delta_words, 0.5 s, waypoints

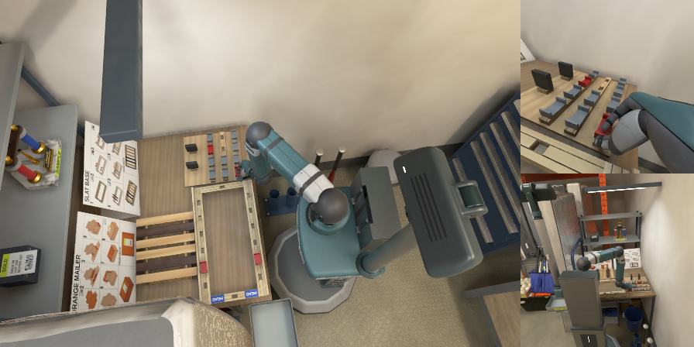R -161 1590 702, -51 85 -8, -9 4 100, 5, tips 15 32 125, 15 62 126, 6 43 74. Base. Camera 1640, -3 91 40, 100 3 0

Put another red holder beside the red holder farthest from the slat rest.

R down 7 tipaway 0 close 5t500505500i500494500m500500500 B500500500
